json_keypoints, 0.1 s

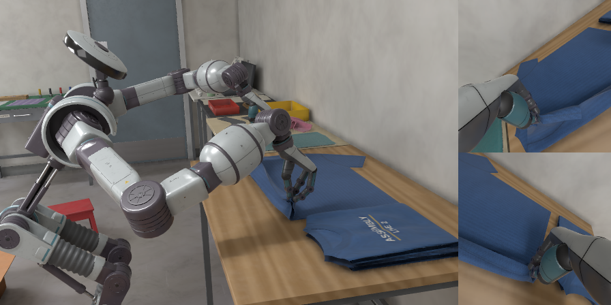R 749 -466 74, -21 3 -98, 97 -11 -22, 0, tips 19 48 153, 30 57 153, 5 63 154. L 768 25 162, -16 1 -99, -99 6 16, 0, tips 20 -50 154, 28 -67 155, 6 -63 154. Base. Camera 309 -1713 608, 18 94 -28, 98 -20 -5
{"right": {"points": [775.0, -469.1, 191.5, 739.7, -464.8, 76.4, 759.1, -466.9, 72.1], "thumb": [19.2, 48.2, 153.0], "index": [29.5, 57.4, 153.1], "middle": [5.4, 63.1, 154.1]}, "left": {"points": [786.6, 24.1, 280.2, 757.8, 25.9, 163.3, 777.5, 24.6, 160.2], "thumb": [20.4, -50.4, 153.6], "index": [27.6, -66.9, 154.9], "middle": [6.2, -63.0, 154.2]}, "base": [0.0, 0.0, 0.000]}

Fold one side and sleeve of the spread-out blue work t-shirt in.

{"right": {"points": [788.1, -471.2, 187.4, 747.9, -465.7, 74.0, 767.1, -468.5, 68.9], "thumb": [26.1, 83.4, 135.7], "index": [28.3, 36.6, 142.3], "middle": [6.9, 50.7, 147.5]}, "left": {"points": [818.3, 22.5, 270.4, 784.5, 25.0, 154.9, 804.1, 23.3, 150.9], "thumb": [25.6, -87.7, 135.9], "index": [29.0, -42.6, 143.7], "middle": [6.9, -52.2, 148.2]}}
